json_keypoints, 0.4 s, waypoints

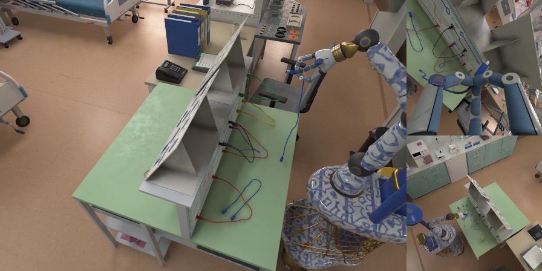R 448 -83 576, 71 -1 -70, 34 -87 36, 0, tips 0 -8 133, 8 1 130, -3 6 135. Base. Camera 526 860 1185, 22 -62 -75, -94 -33 0
{"arm": {"points": [362.8, -81.7, 660.6, 444.9, -74.6, 572.7, 451.7, -91.9, 579.9], "thumb": [0.0, -8.3, 133.0], "index": [8.2, 1.2, 130.1], "middle": [-2.5, 6.2, 134.6]}, "base": [0.0, 0.0, 0.000]}

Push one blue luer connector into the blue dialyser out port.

{"arm": {"points": [362.2, -81.7, 660.4, 444.6, -74.2, 572.9, 451.5, -91.6, 580.1], "thumb": [0.0, 1.8, 125.0], "index": [-2.0, -1.7, 123.0], "middle": [11.3, -6.8, 120.6]}, "base": [7.4, -57.5, -0.001]}
